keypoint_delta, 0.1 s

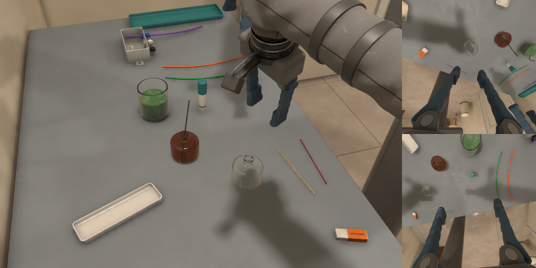R 82 411 812, 0 100 0, -20 0 98, 124. L 119 448 545, 9 96 25, -62 -14 77, 46. Camera 689, 0 69 73, 100 0 0

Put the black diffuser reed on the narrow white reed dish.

R500500500500500500500500500 L463518513487488517506494537
